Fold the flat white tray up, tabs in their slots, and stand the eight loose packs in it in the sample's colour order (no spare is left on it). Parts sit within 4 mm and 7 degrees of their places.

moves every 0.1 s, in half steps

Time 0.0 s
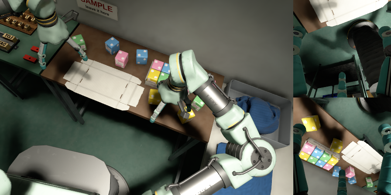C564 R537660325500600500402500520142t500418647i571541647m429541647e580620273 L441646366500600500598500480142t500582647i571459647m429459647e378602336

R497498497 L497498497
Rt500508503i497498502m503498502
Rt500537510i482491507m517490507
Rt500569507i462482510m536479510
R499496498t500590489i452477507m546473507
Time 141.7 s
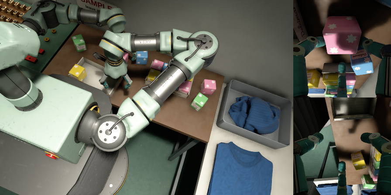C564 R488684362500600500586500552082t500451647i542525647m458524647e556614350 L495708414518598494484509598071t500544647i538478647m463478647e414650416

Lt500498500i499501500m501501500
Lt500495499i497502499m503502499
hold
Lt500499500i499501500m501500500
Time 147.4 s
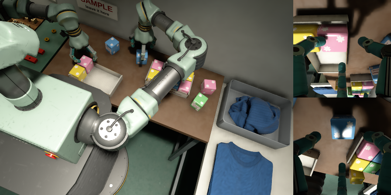C564 R517695415500600500587500451093t500446647i547527647m453527647e553625356 L447703407517598491495510599071t500543647i538478647m462478647e367647416

L503506505
L504502507
L505498508
L503496505
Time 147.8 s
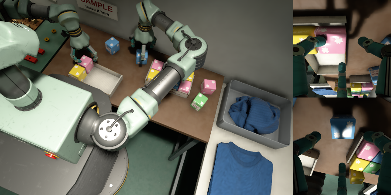C564 R517695415500600500587500451093t500446647i547527647m453527647e553625356 L448704408517598491495510599071t500543647i538478647m462478647e367647416

L501490502
L501478497i499501500
L501464497
L499452498
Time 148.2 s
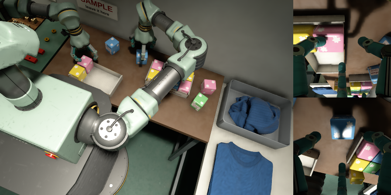C564 R517695415500600500587500451093t500446647i547527647m453527647e553625356 L448702408517598491495510599071t500543647i538478647m462478647e368646416

L496446500500504500500t500504500i503498500m497498500
L491442508503520501500t500511500i510495500m491495500
L484446517507542503500i509495500m491495500
L479456527509568504500
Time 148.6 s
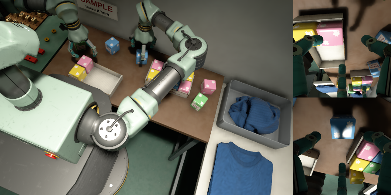C564 R517695415500600500587500451093t500446647i547527647m453527647e553625356 L447694409516598491502509600087t500552647i545474647m456474647e367641417

L472470534510588505500
L469484541511602507500
L465490543511610507500
L465494545510612508500
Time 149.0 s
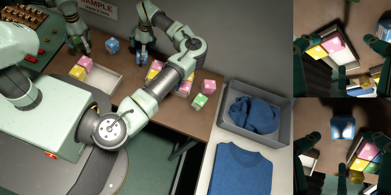C564 R517695415500600500587500451093t500446647i547527647m453527647e553625356 L443691415509599491547504588092t500554647i547473647m453473647e367633417

L463496547507614507500
L463496547503614508500
L463498547500614507500
L463498547497614507500
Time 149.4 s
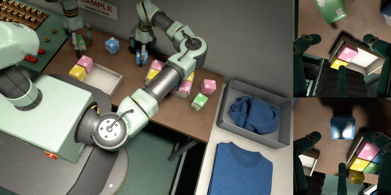C564 R517695415500600500587500451093t500446647i547527647m453527647e553625356 L437691422500600490587505549092t500554647i547473647m453473647e368627417

L463498547497614507500
L463496547494614506500
L465496545492614505500
L467498542488614507500
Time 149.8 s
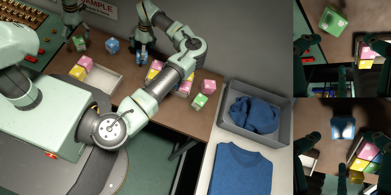C564 R517695415500600500587500451093t500446647i547527647m453527647e553625356 L431691429491599491599508494092t500554647i547473647m453473647e369621416

L469502538488610507500
L476510529490584506500
L481516523495554503500
L487514513497528502500
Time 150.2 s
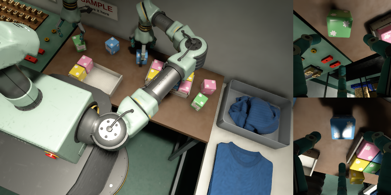C564 R517695415500600500587500451093t500446647i547527647m453527647e553625356 L427692435484598491585510448092t500554647i547473647m453473647e372618416

hold
hold
L499500498
hold
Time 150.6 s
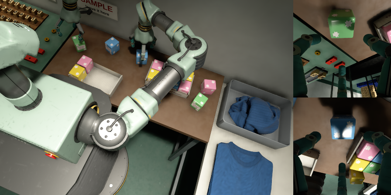C564 R517695415500600500587500451093t500446647i547527647m453527647e553625356 L426694436483598491582510444092t500554647i547473647m453473647e372619416

hold
hold
hold
R501496497 L502498496
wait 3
L501496497
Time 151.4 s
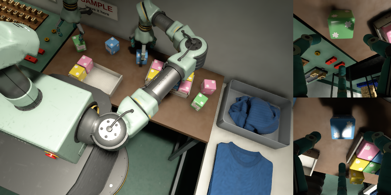C564 R517695415500600500587500451093t500446647i547527647m453527647e553625356 L427694436483598491582510444092t500554647i547473647m453473647e372619417

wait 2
R501512497
R502530499t500504500i497498500m503498500
R502556499
R500574500i496498500m503498500
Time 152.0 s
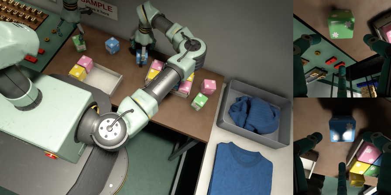C564 R517699416500600500587500451087t500449647i545526647m455526647e553627356 L426694436483598491582510444092t500554647i547473647m453473647e372619417

R499574498m503499500
R499564498t500503500i498499500
R500542496t500511500i491495500m509495500
R500522496t500502499i497498499m503498499
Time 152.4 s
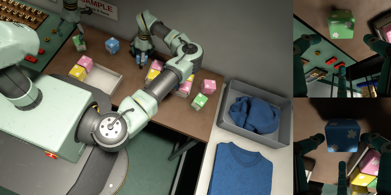C564 R517709416500600499587500451074t500456647i540523647m461523647e553634357 L427694436483598491582510444092t500554647i547473647m453473647e373619417

Rt500502499i496498499m503498499
Rt500505500i496497500m504497500
Rt500505500
Rt500505500i496498500m504498500
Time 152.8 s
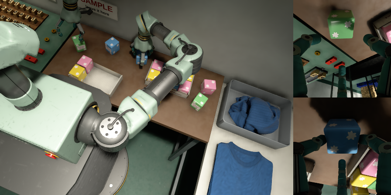C564 R517710416500600500587500451066t500459647i536521647m465520647e553634357 L427694436483598491582510444092t500554647i547473647m453473647e372619417

Ri497498499m503498499
R499496498i497498499
R499482498t500502500i497498500m502499500
R501462497
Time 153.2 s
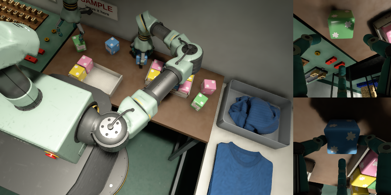C564 R517709416500600500587500451062t500460647i534520646m467519646e553634357 L427694436483598491582510444092t500554647i547473647m453473647e372619417

R501426497t500502500
R498396497t500503500i497498500m502499500
R490386492502498499500
R477394489500494500500
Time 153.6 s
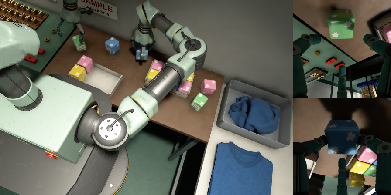C564 R516696416500600500587500451059t500462647i533520647m469518646e553627356 L427694436483598491582510444092t500554647i547473647m453473647e372619417

R454420479500476500500
R429446469500458500500
R397470456500438500500
R373486447500424500500e461492531
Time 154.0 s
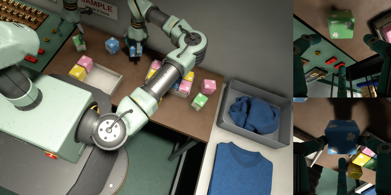C564 R506688411500600500595500470059t500462647i532520647m469518646e551620357 L427694436483598491582510444092t500554647i547473647m453473647e372619417

R355492441500416500500
R349496438500412500500
R347498435500412500500
R347498435500412500500
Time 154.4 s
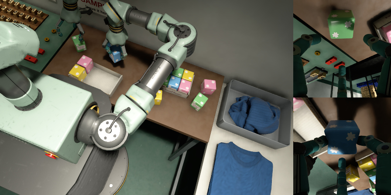C564 R484687403500600501599500514059t500462647i532520647m469518646e543618363 L426694436483598491582510444092t500554647i547473647m453473647e373619417

R353498438498414501500i499498500
R365500442498418501500
R394504455498436501500
R425508466500458500500
